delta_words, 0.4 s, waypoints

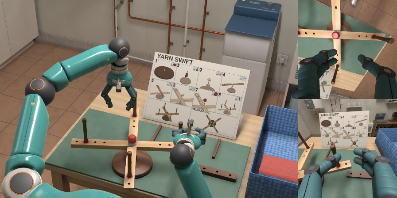R 168 995 1240, 21 34 91, 97 1 -23, 28, tips 0 -23 145, 12 22 146, -12 22 146. L -87 954 1341, -1 100 0, -100 -1 3, 48, tips 0 33 145, 12 -32 146, -12 -32 146. Base. Camera 1225, 1 57 82, 100 -2 0

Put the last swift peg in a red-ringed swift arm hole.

R right 9 up 15 near 5 tipnear 5 tipleft 1 open 1t500500500i500500500m500500500 L left 33 up 6 near 9 cw 1 open 1t500501500i500499500m500500500 B501500500
